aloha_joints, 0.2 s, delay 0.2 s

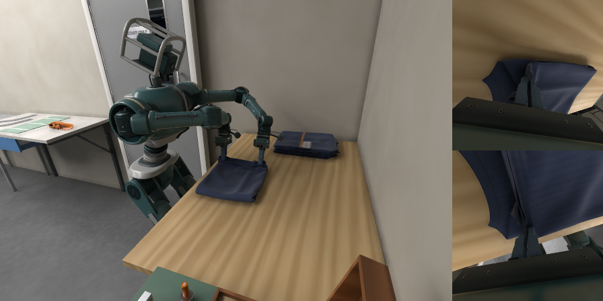R joints 90 -23 -108 84 -85 82 107, 263 150 860, -1 -18 -98, -1 -98 18, 5. L joints 85 48 -103 98 -78 57 43, 463 153 858, -2 -40 -92, -1 -92 40, 4. Torso joints 385. Base. Camera 726 -881 1402, -36 84 -40, 93 37 -6
[1.480, 0.843, -1.801, 1.710, -1.354, 0.992, 0.742, 0.04, 1.575, -0.399, -1.878, 1.473, -1.476, 1.438, 1.868, 0.05, 0.385, 0.000, 0.000, 0.000]

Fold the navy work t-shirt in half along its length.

[1.451, 0.869, -1.799, 1.696, -1.340, 0.970, 0.688, 0.00, 1.420, -0.407, -1.802, 1.406, -1.624, 1.558, 1.848, 0.06, 0.383, 0.000, 0.000, 0.000]
